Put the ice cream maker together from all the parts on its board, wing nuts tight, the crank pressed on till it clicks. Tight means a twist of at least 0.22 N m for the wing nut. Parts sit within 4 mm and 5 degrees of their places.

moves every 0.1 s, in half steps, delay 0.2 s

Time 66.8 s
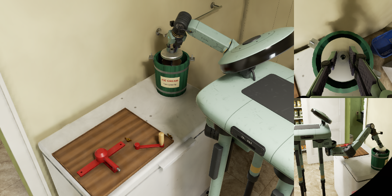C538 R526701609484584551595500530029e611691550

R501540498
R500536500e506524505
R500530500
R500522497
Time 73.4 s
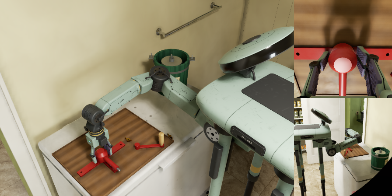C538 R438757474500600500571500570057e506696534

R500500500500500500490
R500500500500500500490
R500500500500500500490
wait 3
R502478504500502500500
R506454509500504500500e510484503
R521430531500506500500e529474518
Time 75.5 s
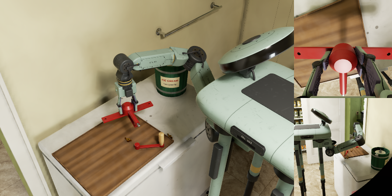C538 R472722522499600500592501539057e556682556

R569434588498526499500
R568440592498526499500e564492496
R567446597501526498500
R566456601501524498500
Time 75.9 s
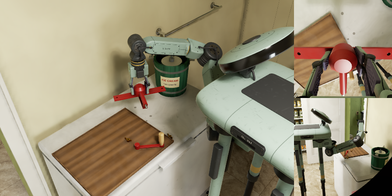C538 R488708543499600500598501519057e572679555

R565462606500524500500
R564470610500524500500
R564476610500522500500
R561480607500520500500
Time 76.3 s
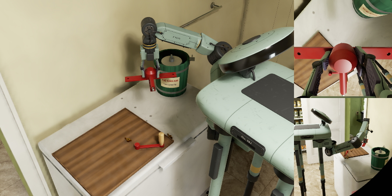C538 R500701562499600500600501503057e583679554

R563480611500520500500
R562484613500516500500e509490492
R562488610501512498500e502486491
R556490601501508498500e492488494
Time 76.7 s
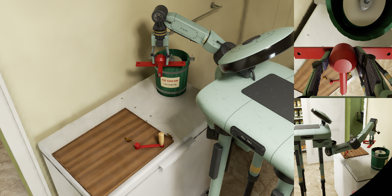C538 R515698588499600500599501488057e587678553

R549492588e486494499
R534498567e486502502
R522504544e490504503
R510502520e497500498
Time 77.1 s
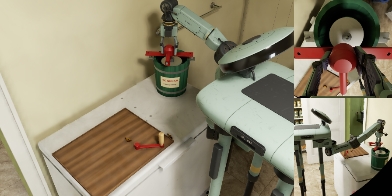C538 R524697605500600500599500485057e585677553

hold
hold
hold
R500494500497500500500
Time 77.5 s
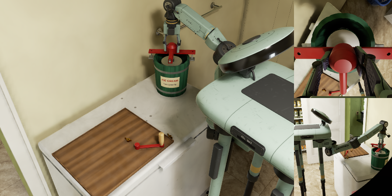C538 R526698609500600501599500485057e585677553

R500498500490502503500e490500500
R500502500485504506500e488496499
R500504500489502504500
R500504500494500501500
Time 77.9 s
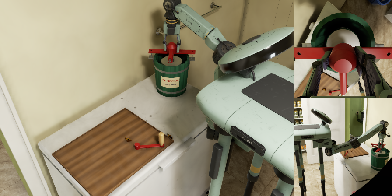C538 R526699609499600496599501484057e583677553

R500506497497500500500
R501508498
R501506498
R501506498
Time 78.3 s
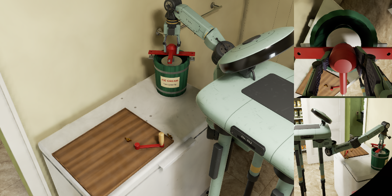C538 R526701610497600493599502483057e584678554

R501506498
R500506500
R500504500
R501504498
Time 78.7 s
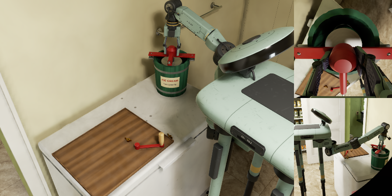C538 R526704610497600493599502483057e585679554

R501506498
R501504498
R501502498
hold
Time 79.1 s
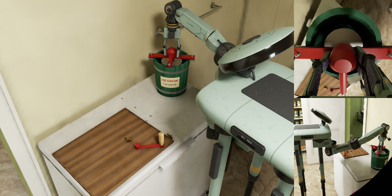C538 R526706610497600493599502483057e586680554

hold
R500496500500500500521
R500500500
hold
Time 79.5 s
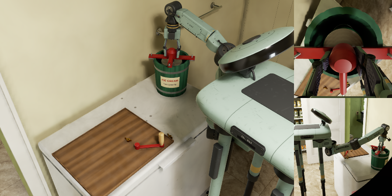C538 R526706610497600492599502483057e586680554

R500502500
hold
hold
hold
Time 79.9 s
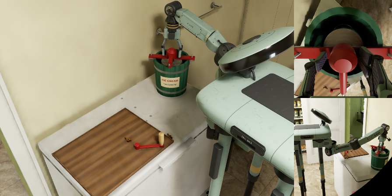C538 R526706609497600492599502483078e586680554

hold
R500474500
R501448498500500500460
R501440488502494501460e482462481
R502452474502486501460e501460476
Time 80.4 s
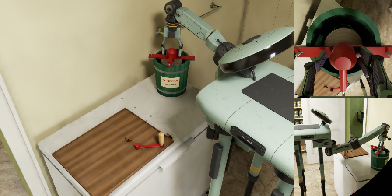C538 R526699609497600492599502483073e584678554

R503470447503468502461e537470475
R502484421505450506500
R504492410507440510500
R503494414509436512500
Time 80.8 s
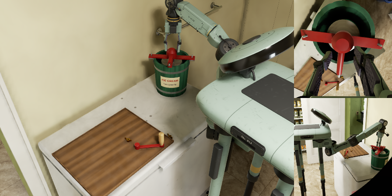C538 R527694599496600494600504505044e590672549

R500496417510434513500
R500498424512436514500
R499498429515436517500
R500500432518436516500
